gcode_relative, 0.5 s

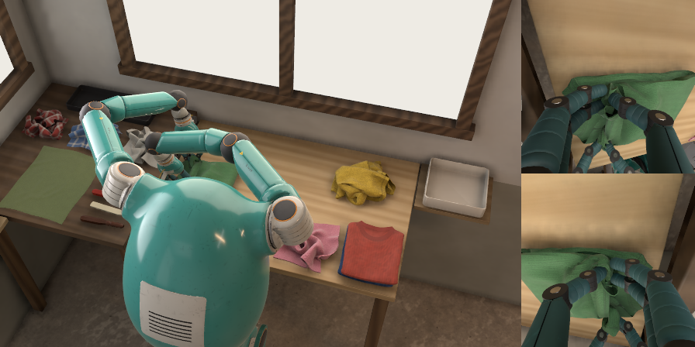R 367 232 798, 16 -18 -97, 2 98 -18, 3, tips 0 -10 144, 12 10 146, -12 10 146. L 496 233 800, -17 -24 -95, 2 -97 24, 2, tips 0 9 143, 12 -9 145, -12 -10 145. Base. Camera -854 -470 2407, 63 21 -75, 30 -95 -2

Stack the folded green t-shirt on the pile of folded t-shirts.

T1 G91 G1 X1.1 Y7.6 Z0.2 A4.6 B2.4 C0.6 S22.6
T1 M100 (thumb) 0.0 -4.7 0.4
T1 M100 (index) 0.0 4.0 -0.6
T1 M100 (middle) 0.0 3.2 -0.6
T2 G91 G1 X-1.3 Y7.9 Z-0.3 A6.8 B-2.4 C-0.2 S22.7
T2 M100 (thumb) 0.0 3.1 0.1
T2 M100 (index) 0.0 -5.1 0.4
T2 M100 (middle) 0.0 -3.5 0.4
